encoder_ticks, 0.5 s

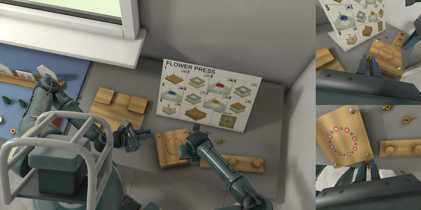R joints 87 44 -108 112 80 -73 -151, 399 -169 83, -1 0 -100, 66 -75 0, 12. L joints 55 41 -106 131 -19 -65 -94, 382 33 96, 76 -45 -48, -52 -86 -2, 12. Torso joints 390. Base. Camera 24 -275 1358, 35 25 -90, 59 -81 0
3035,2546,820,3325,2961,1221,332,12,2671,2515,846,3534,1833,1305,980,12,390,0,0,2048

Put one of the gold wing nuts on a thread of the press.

3035,2547,820,3325,2961,1221,332,9,2660,2487,844,3503,1820,1323,984,9,390,0,0,2048
